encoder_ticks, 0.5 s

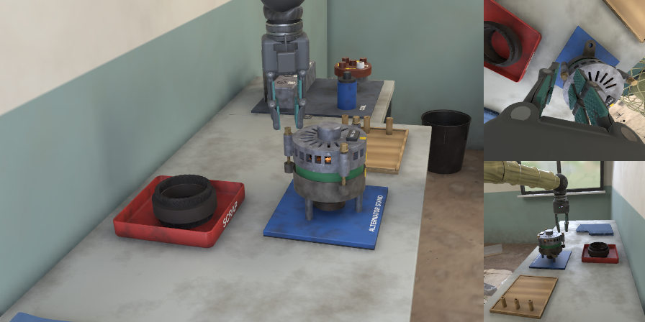R joints 129 29 53 87 125 79 135, 816 -150 956, 0 0 -100, -100 4 0, 28. Torso joints 431. Camera 893 836 1318, 1 -91 -41, -100 2 -6
3517,2380,2653,3033,3468,2952,3586,28,431

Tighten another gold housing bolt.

3484,2401,2737,3046,3422,3000,3161,28,431
